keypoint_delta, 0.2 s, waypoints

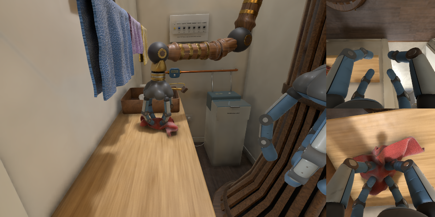R -34 311 665, -5 100 0, -79 -4 -62, 42, tips 0 -31 178, 28 0 178, 0 31 178, -33 0 178. L 220 198 220, -31 95 1, 66 22 -72, 59, tips 0 40 179, 40 0 179, 0 -39 179, -39 0 179. Base. Camera 1202, -1 36 93, 100 3 0

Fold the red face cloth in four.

R515502486507499501498500499t500499501i501500501m501501500r500500500 L500500500503501497497499504t500500500i500500500m500500500r500500500 B500500500
